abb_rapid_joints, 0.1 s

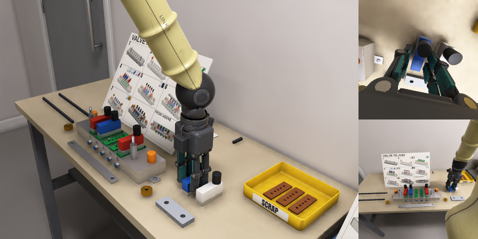R joints 146 24 -27 111 -5 -29 -23, 584 -579 43, 0 1 -100, -14 -99 -1, 35. Torso joints 606. Camera 17 -1045 570, 66 60 -45, 67 -74 0
MoveAbsJ [146.4,23.6,-26.9,111.0,-4.9,-29.3,-22.7], vmax, fine, tool0;
g_MoveTo 35.5;
Set_torso [605.5];

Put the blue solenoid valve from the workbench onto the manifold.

MoveAbsJ [146.4,23.6,-26.9,111.1,-4.9,-29.2,-22.7], vmax, fine, tool0;
g_MoveTo 0.5;
